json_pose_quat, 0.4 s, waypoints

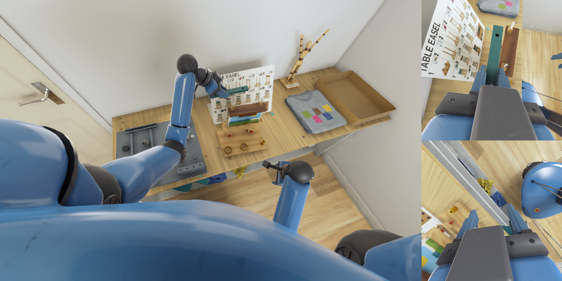R 360 -244 889, 25 -3 -97, -97 2 -25, 66. L 629 66 1081, 31 -60 -74, -89 -45 -1, 27. Base. Camera 95 14 1593, 47 10 -88, 21 -98 0
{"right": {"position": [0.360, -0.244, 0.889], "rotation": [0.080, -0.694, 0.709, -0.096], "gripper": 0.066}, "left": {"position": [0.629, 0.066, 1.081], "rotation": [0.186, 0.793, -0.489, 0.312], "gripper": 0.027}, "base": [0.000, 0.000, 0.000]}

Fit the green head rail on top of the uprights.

{"left": {"position": [0.633, -0.023, 1.075], "rotation": [0.195, 0.784, -0.505, 0.304], "gripper": 0.000}}
